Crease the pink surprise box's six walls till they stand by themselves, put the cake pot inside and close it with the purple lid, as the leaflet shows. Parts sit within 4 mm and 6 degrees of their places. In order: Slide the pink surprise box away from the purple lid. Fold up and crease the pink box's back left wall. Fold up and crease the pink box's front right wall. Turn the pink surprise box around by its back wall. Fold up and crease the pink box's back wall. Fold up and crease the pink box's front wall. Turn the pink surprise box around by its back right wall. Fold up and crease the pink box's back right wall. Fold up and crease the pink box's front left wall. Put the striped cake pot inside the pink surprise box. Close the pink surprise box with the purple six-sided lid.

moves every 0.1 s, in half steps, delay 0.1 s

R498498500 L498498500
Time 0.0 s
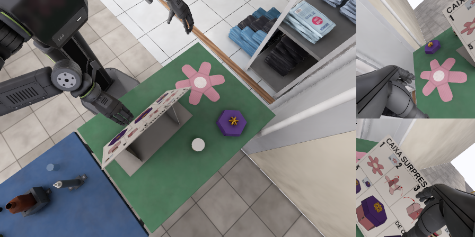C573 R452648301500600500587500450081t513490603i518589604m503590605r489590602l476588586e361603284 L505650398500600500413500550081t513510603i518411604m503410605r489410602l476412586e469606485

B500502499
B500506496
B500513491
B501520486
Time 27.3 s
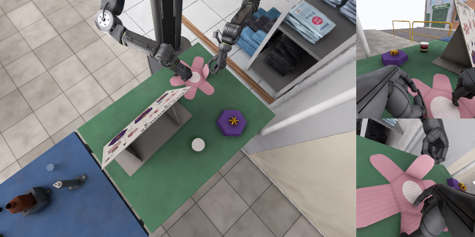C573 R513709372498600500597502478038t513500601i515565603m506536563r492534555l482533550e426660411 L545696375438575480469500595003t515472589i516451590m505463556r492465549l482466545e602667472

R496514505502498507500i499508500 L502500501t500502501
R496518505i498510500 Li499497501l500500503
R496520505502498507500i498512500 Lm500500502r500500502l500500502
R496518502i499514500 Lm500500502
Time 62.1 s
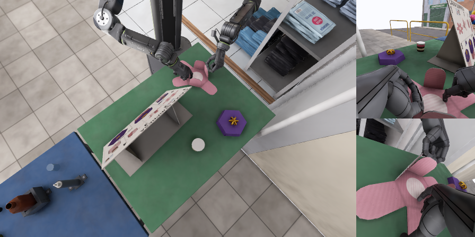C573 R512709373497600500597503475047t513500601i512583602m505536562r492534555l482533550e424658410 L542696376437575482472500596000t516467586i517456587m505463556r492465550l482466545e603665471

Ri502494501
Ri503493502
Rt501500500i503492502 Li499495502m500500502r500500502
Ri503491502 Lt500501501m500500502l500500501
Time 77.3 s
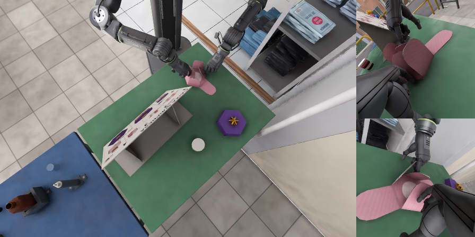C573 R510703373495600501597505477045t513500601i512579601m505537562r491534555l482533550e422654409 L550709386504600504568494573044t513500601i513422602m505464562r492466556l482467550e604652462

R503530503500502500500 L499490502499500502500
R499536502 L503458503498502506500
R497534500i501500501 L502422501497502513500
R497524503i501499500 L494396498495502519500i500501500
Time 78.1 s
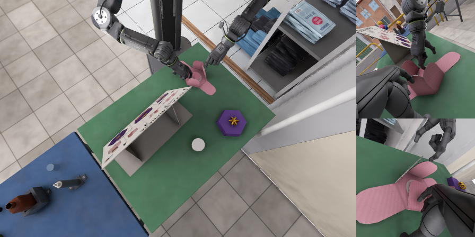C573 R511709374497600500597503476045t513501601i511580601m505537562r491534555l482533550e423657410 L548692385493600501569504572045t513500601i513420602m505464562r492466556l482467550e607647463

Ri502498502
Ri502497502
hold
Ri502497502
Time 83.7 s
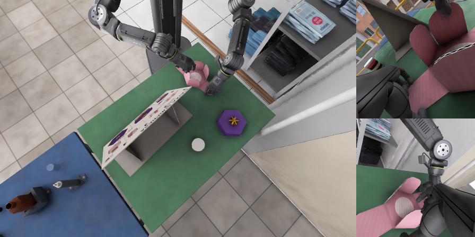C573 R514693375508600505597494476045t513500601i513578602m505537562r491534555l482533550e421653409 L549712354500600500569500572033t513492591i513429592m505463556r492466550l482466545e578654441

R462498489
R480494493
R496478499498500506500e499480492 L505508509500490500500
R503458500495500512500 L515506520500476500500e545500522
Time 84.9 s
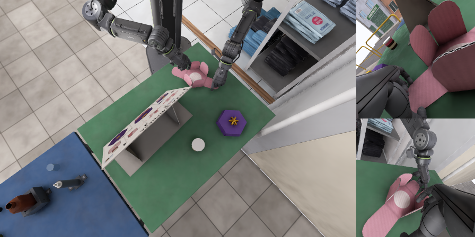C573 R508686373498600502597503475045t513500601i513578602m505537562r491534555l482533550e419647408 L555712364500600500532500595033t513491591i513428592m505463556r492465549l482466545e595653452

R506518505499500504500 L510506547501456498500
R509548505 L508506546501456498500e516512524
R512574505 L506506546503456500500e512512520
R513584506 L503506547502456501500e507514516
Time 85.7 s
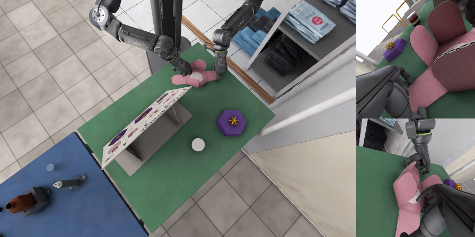C573 R511703375495600501597505475045t513500601i513578602m505537562r491534555l482533550e423654409 L557712378500600499481501598033t513491591i513427592m505463556r492465549l482466545e601657460

L498504509502492501500
hold
L499504504
hold
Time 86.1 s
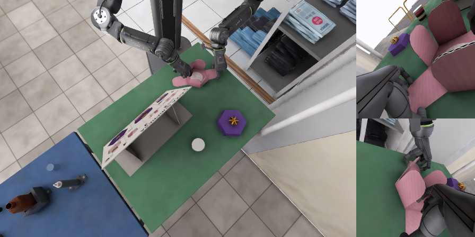C573 R511706375495600501597505475045t513500601i513578602m505537562r491534555l482533550e423655409 L557712381500600499473501596033t513491591i513427592m505463556r492465549l482466545e600658461

hold
hold
R499498502
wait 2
R501510496
R502524491
R502532491
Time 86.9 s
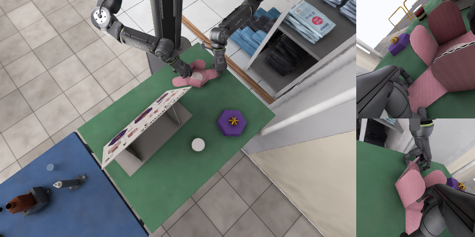C573 R511706374495600501597505475045t513500601i513578602m505537562r491534555l482533550e423655409 L557712381500600499473501596033t513491591i513427592m505463556r492465549l482466545e600658461

R501530496
R500520500500500500500
Ri499501500
L500504503i501506500
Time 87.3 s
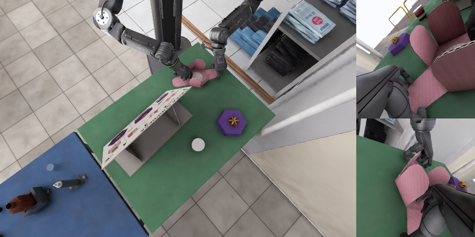C573 R512709373496600501597504475044t513500601i513577602m505537562r491534555l482533550e425657410 L557712381500600499473501596032t513491591i512427592m505463556r492465549l482466545e600658461

hold
R497514500i500502501
Ri500503501 Lt499498500i500505500
Lt500499500i500502500
Lt500501501i500499501
Ri500504501 Lt501502501i500498502
Lt501502502
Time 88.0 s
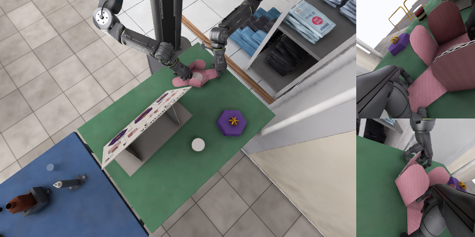C573 R512709373497600501597503476044t513500601i513577602m505537562r491534555l482533550e425657410 L557712381500600499473501596033t513491592i513427592m505463556r492465549l482466545e600658461

hold
Li500499502
Ri499504500 Lt501502501i500498502
L502506501t501501500i500499501
Ri499505500 L514506502
L527506502503498500500t499500499i500503499m500500506r500501506l500502505
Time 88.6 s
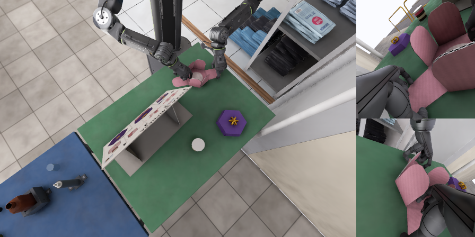C573 R512709373497600501597503476044t513501601i513578602m505537562r491534555l482533550e425657410 L557712381500600499473501596034t514492593i513426594m505463556r492465549l482466545e600658461

L536506504t498498499i500505500
L536506507t498496499i500506500m500500502r500501503l501501502
Ri499505500 L525508508t499496499i500504500m500500498r500500498l501499498
L512512505t500501500i500499499m500500501r500500501l500500501
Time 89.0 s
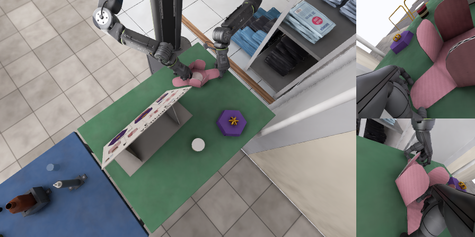C573 R512709373497600501597503476044t513501601i513578602m505537562r491534555l482533550e425657410 L560712381500600500472500596032t513491592i513430593m505464561r492466554l482468549e602658462

Li499497499m500500503
Ri500506500 L502510501t500503500r500500502l500500501
Lt501494499i500506500r500500501l500500501
Lt502488499i501512500
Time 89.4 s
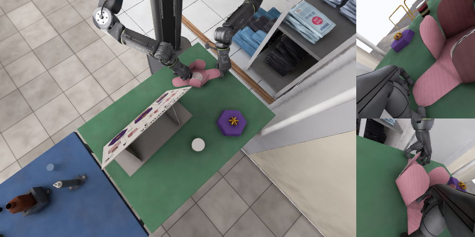C573 R512709373497600501597503476044t513501601i512578602m505537562r491534555l482533550e425657410 L562713382500600500472500596029t513489591i513431591m505464562r492466555l482468550e603658463

hold
Lt501500500i501505501
Lt501498499i501503499m500500499r500500499l501500499
Lm500500497r500500497l501500498
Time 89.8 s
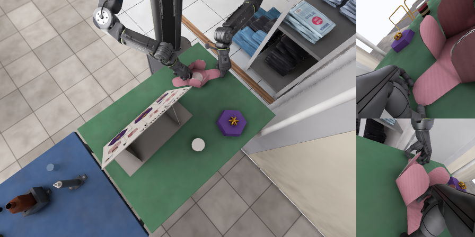C573 R512709373497600501597503476044t513501601i513578602m505537562r491534555l482533550e425657410 L562713382500600500472500596025t513487591i513435592m505464563r492466555l482468550e603658463

Ri499506500 L500504503i500503499
L499492502m500500497l501500498
L499486502498500509500m500500497r500500498l500500498
Ri499507500 L499482502492500525500t500497500r500500498
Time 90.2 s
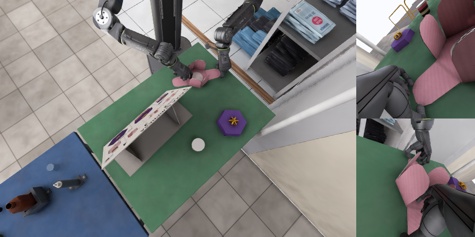C573 R512709373497600501597503476044t513501601i513578602m505537562r491534555l482533550e425657410 L563713382500600500472500596025t513487590i513435591m505464560r492466553l483468548e603658463

L499486502489500538500m500500498l500499498
L500490500486500545500m500499498r500499498e526498540
L500494500487500547500t501497499
Ri500508500 L500496500487500547500i501504499l500499499
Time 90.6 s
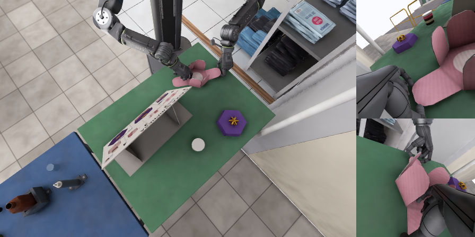C573 R512709373497600501597503476044t513501601i512578602m505537562r491534555l482533550e424657410 L562710382479598494472500596025t512486591i513434591m505463556r492466550l482467546e606657468

L500496500487500547500
L497496500486500548500
Ri500509500 L496494499486500545500
Ri500509499 L493490499487500544500
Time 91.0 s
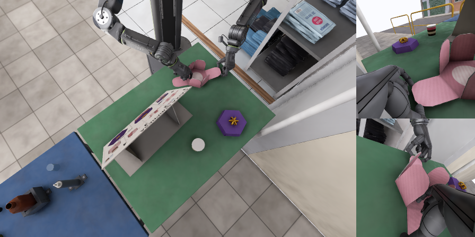C573 R512709373497600501597503476044t513501601i512577602m505537562r491534555l482533550e424657410 L561709382452587486472500596025t512486590i513434591m505463556r492465550l482466545e610658475

L488480498489500535500
L481470495
Ri500510499 L472462493
L464460490
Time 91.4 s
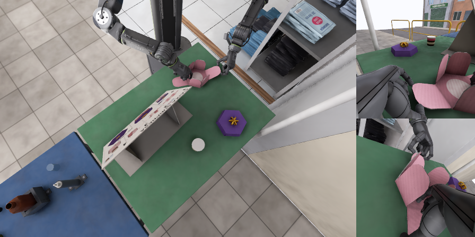C573 R512709373497600501597503475044t513501601i512578602m505537562r491534555l482533550e424657410 L559704381437575481472500596025t512486590i513434591m505463556r492465550l482466545e611658479

L458464488
L453470487
L450478485e483504470
L448486485
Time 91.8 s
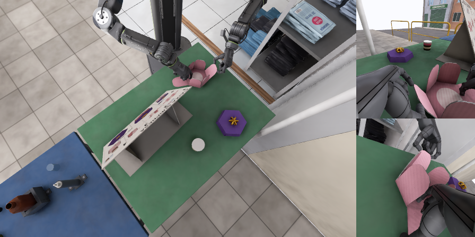C573 R512709373497600500597503475045t513501601i512578602m505537562r491534555l482533550e424657410 L553697379437575481472500596025t513486590i514434591m505463556r492465550l482466545e610658476

L449494486
L452500486
L461504488
Li500503500
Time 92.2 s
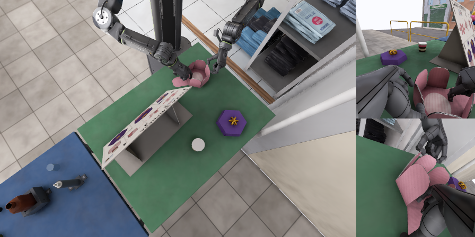C573 R512709373497600501597503475045t513501601i513579602m505537562r491534555l482533550e424657410 L544696377437575482472500596022t513484590i514437590m505463556r492465550l482466545e606660471

L491500498500500500500t500498500i500502500
hold
Lt501498500i500502500
Lt501498500i500503500
hold
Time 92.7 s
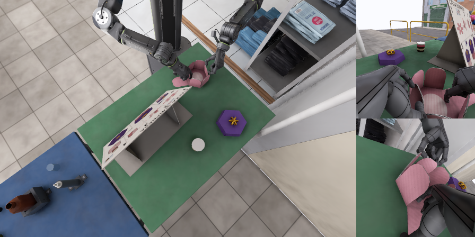C573 R512709373497600501597503475045t513501601i513579602m505537562r491534555l482533550e424657410 L542696376437575482472500596018t513482590i514440590m505463556r492465550l482466545e605661470

Lt500498500i500502500
Ri500508499 L503502500t500498500i500502500
Lt500498500i500502500
Lt500498500i500502500
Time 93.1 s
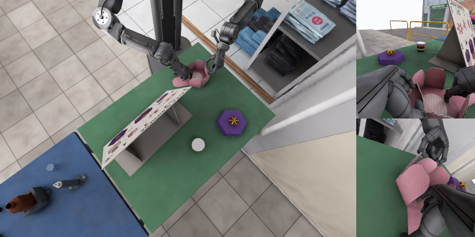C573 R512709373497600501597503475045t513501601i513579602m505537562r491534555l482533550e424657410 L542696376437575482472500596014t514479590i514443590m505463556r492465550l482466545e605661470

R500500500500500500500 Lt500498500i500502500
Lt500498500i500502500
Lt500498500i500502500
Ri500501500 Lt501498500i500502500
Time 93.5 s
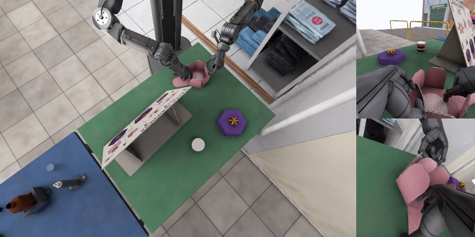C573 R512710373498600501597502476047t513501601i513584601m505537562r491534555l482533550e424657410 L542696376437575482472500596011t514477590i515445590m505463556r492465550l482466545e605661470

R499498504i500498501 Lt501498500i500502500
Ri500496501 Lt501498500i500502500
Ri500495501 Lt500497499i500503499
R500506503500500503500t499500500i500495500 L497498503t501491497i501508497
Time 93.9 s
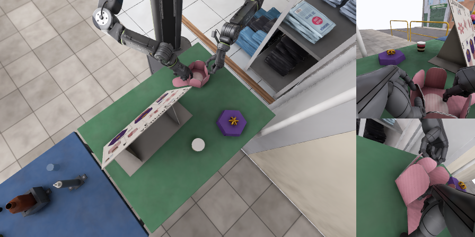C573 R512709373498600501597502475048t513501601i512585602m505537562r491534555l482533550e424657410 L543696376437575482472500596007t514475590i515447590m505463556r492465550l482466545e605661470

R499510504501500506500i500495500 L495496503t502485494i503512494
Ri501495500 Lm500500498r500499499l500500499
R495510503i501494501 Lt499506503i498493504m500501507r500501505l500501504
R500498500501500498500i502493501 L500500500i497492505m500501507l500501505
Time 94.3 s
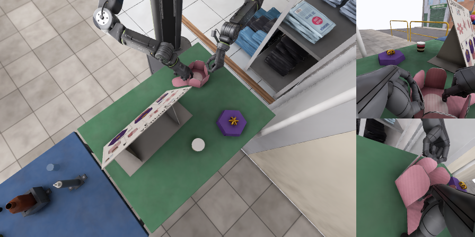C573 R512710373496600500597504475047t512501601i511583601m505537562r491534555l482533550e425657410 L542696376437575482472500596000t516465587i519456587m505463555r492465549l482466545e605661470

Ri502492502
R500498500500500500500t501499500i502492502 Li498497501l500501502
Ri501495501 Lr500500501l500500501
Ri500496500
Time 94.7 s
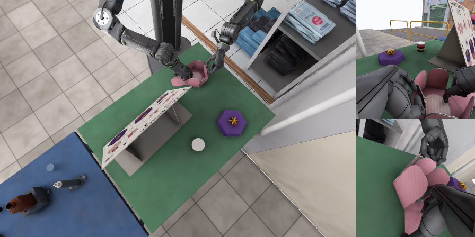C573 R512709373498600501597503475044t512501601i513578602m505537562r491534555l482533550e425657410 L542696376437575482472500596004t514473590i516448592m505464562r492466555l482467550e605661470

R497502503
Ri500499500
hold
R497504503i500501500 L499500504498506496500t501501500i500499500
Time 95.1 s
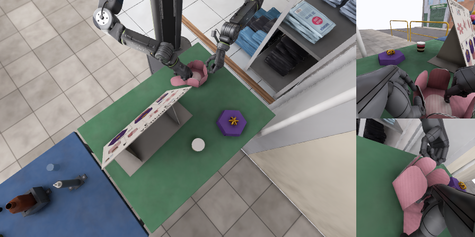C573 R512709373497600500597503475044t513500601i513575602m505537562r491534555l482533550e425657410 L542696376437575482472500596005t514473590i515448592m505464562r492466555l482467550e605661470

R495512503502500504500 L494502510497518487500
R493516505501500506500i500501500 L493504515495530478500
R495516503i500501501 L496506515495538472500
Ri500501501 L498506512495540472500t499504500i499497500
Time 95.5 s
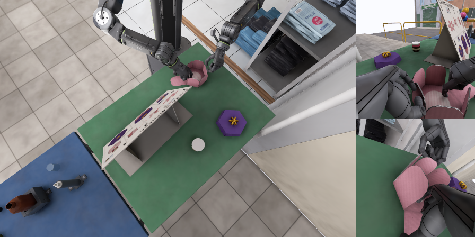C573 R512709373496600500597503475045t513500601i512577601m505537562r491534555l482533550e424657410 L541696378442580487483504599006t515474590i515447592m505464562r492466555l482467550e606659469

L501504511496540473500
L500504513496540473500t499505500i499496500
L500504513495540472500t500504501i500496500
Ri500501502 L497504513495540472500t500504501i500495500
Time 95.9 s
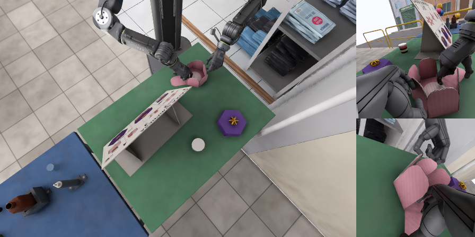C573 R512709373497600500597503475045t513500601i512578601m505537562r491534555l482533550e424657410 L542698380454589497508507599012t514478590i514443592m505464562r492466555l482467550e607654466

L495504512496540471500t499504500i499494499
L494506510496540471500t499504500i499496500
L495508506495540472500t499505500i499496500
Ri501502501 L496510502495540472500t500505500i500497500
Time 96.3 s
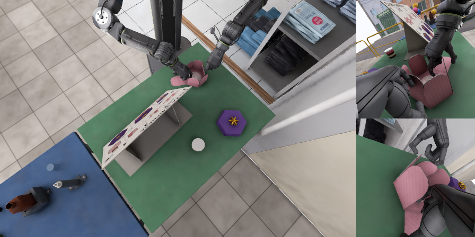C573 R512709373497600500597502476045t513500601i512578602m505537562r491534555l482533550e424657410 L542699383470595504533507594020t513483591i514437591m505464562r492466555l482467550e607650463

L496510499495538472500t499505500i499495500
L497512497495538472500t500504500e485482472
L498516499495540472500t499505502i499493502
Ri500503500 L501520498496538473500t500504501i500494502
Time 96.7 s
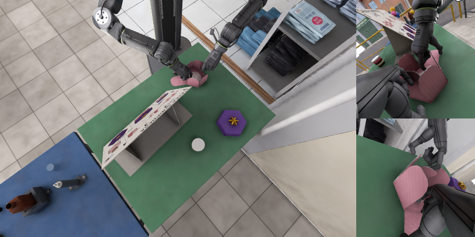C573 R512709373497600500597502475045t513500601i513578602m505537562r491534555l482533550e424657410 L542701383487599505554503584028t513489591i513432592m505464562r492466555l482467550e604648459

R499518502502500507500 L506524499496536473500t500506504i500491505
L510526501497528479500
L513528503497518487500t500505506i500492507
R493510505502506507500 L512530505
